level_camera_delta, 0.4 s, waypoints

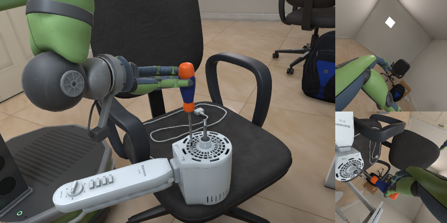R 16 215 476, 94 19 28, -32 24 91, 21, tips 26 49 144, 23 87 145, 6 83 147. L -294 -27 1281, 96 27 -11, -15 12 -98, 118, tips 15 27 141, 23 -110 144, 6 -110 144. Camera 987, -5 52 86, 100 10 0

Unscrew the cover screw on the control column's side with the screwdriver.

R491492503499559499485t501535487i500478497m500485496 L499500500500500500500
